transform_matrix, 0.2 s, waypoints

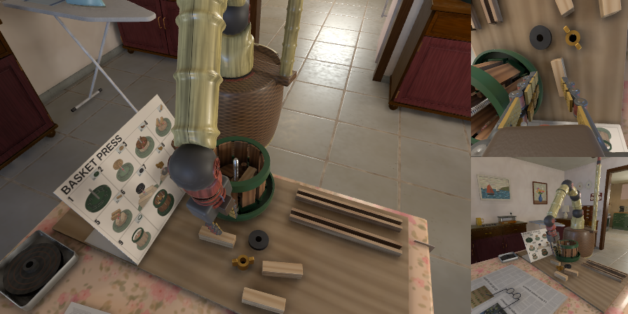R 541 289 904, -27 -1 -96, 96 1 -27, 42. Base. Camera 852 516 1519, -60 -36 -71, -52 86 0
matrix: -0.014 0.964 -0.267 0.541 1.000 0.014 -0.005 0.289 -0.001 -0.267 -0.964 0.904; gripper: 0.042
base: 0.000 0.000 0.000

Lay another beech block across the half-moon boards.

matrix: -0.239 0.937 -0.255 0.546 0.971 0.231 -0.060 0.290 0.003 -0.262 -0.965 0.871
